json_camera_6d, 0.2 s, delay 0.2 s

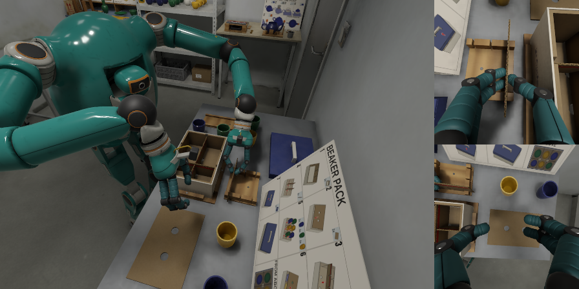R -78 123 549, 32 78 53, -10 59 -81, 53, tips 0 -36 133, 12 35 134, -12 35 134. L 64 90 790, -16 98 13, -97 -18 16, 1, tips 0 9 146, 12 -8 147, -12 -8 147. Base. Camera 645, 3 -74 -67
{"right": {"position": [-0.078, 0.123, 0.549], "rotation": [0.941, -0.210, -0.266, -0.097, 0.585, -0.805], "gripper": 0.053, "thumb": [0.000, -0.036, 0.133], "index": [0.012, 0.035, 0.134], "middle": [-0.012, 0.035, 0.134]}, "left": {"position": [0.064, 0.090, 0.790], "rotation": [-0.184, 0.104, -0.977, -0.970, -0.178, 0.164], "gripper": 0.001, "thumb": [0.000, 0.009, 0.146], "index": [0.012, -0.008, 0.147], "middle": [-0.012, -0.008, 0.147]}, "base": [0.000, 0.000, 0.000]}

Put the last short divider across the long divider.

{"right": {"position": [-0.078, 0.123, 0.549], "rotation": [0.941, -0.210, -0.266, -0.097, 0.585, -0.805], "gripper": 0.053, "thumb": [0.000, -0.036, 0.132], "index": [0.012, 0.034, 0.134], "middle": [-0.012, 0.035, 0.134]}, "left": {"position": [0.064, 0.083, 0.784], "rotation": [-0.184, 0.104, -0.977, -0.970, -0.178, 0.164], "gripper": 0.000, "thumb": [0.000, -0.002, 0.140], "index": [0.012, 0.000, 0.143], "middle": [-0.012, 0.000, 0.143]}, "base": [0.000, 0.000, 0.000]}
